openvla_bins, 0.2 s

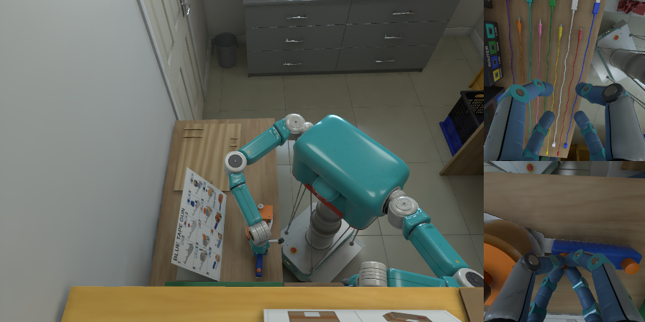R 79 390 1443, 5 55 83, -69 62 -37, 6, tips 0 -8 121, 10 0 122, 0 11 122, -10 0 122. L 380 442 1100, 5 55 83, -79 -49 37, 40, tips 0 27 123, 27 0 123, 0 -27 123, -27 0 123. Camera 1476, -5 -55 -83

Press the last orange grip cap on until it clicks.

127 123 120 128 128 128 0 128 128 128 128 128 128 128 128 128 128 128 128 128 128 128 128 128 128 81 128 128 128 128 128 128 128 128 128 128 128 128
